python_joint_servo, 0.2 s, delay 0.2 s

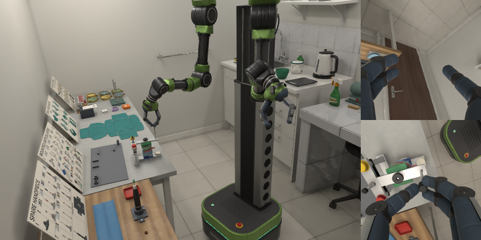R joints -10 3 101 -26 -76 -139, 525 -187 1018, -4 -1 -100, -85 52 3, 3, tips 0 -11 145, 12 10 147, -12 9 147. L joints 36 -4 134 -45 -78 -108, 388 562 1228, 41 46 -79, -38 87 31, 67, tips 0 42 145, 12 -42 147, -12 -41 147. Torso joints 827. Base. Camera 1247 1199 1705, -50 -77 -40, -81 58 -8
right.servo_j([-0.182, 0.049, 1.770, -0.459, -1.324, -2.417])
right.gripper.move(0.003)
right.move_thumb(0.000, -0.011, 0.145)
right.move_index(0.012, 0.010, 0.147)
right.move_middle(-0.012, 0.009, 0.147)
left.servo_j([0.635, -0.070, 2.337, -0.780, -1.367, -1.887])
left.gripper.move(0.067)
left.move_thumb(0.000, 0.042, 0.145)
left.move_index(0.012, -0.042, 0.147)
left.move_middle(-0.012, -0.041, 0.147)
torso.move(0.827)
base.move(0.000, 0.000, 0.000)

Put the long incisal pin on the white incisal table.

right.servo_j([-0.183, 0.053, 1.616, -0.480, -1.206, -2.353])
right.gripper.move(0.000)
right.move_thumb(0.000, -0.006, 0.143)
right.move_index(0.012, 0.005, 0.145)
right.move_middle(-0.012, 0.004, 0.145)
left.move_middle(-0.012, -0.042, 0.147)
